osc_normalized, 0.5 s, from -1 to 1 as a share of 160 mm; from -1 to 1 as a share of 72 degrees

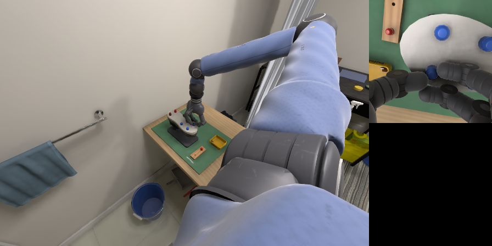R 509 -643 163, 0 0 -100, 100 3 0, 0, tips 0 -14 160, 15 17 162, -15 -3 156. Base. Head -50 44. Camera 106 -73 848, 46 -55 -70, -76 -65 0

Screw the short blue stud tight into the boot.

[-0.001, 0.004, -0.001, 0.000, 0.000, 0.000, 0.87, 0.000, -0.149, 0.075, 0.000, 0.153, 0.066, 0.000, 0.085, 0.038, 0.000, 0.000, 0.000, 0.000, 0.000]
